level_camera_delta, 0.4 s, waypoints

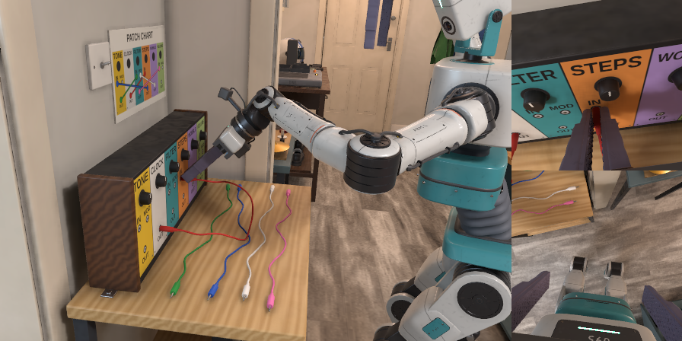R 319 72 1178, 0 100 0, 48 0 88, 128. L -142 373 949, -71 70 9, 13 1 99, 11. Camera 499, 1 35 94, 100 -4 0

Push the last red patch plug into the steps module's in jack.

R500500500 L498500502500500501515
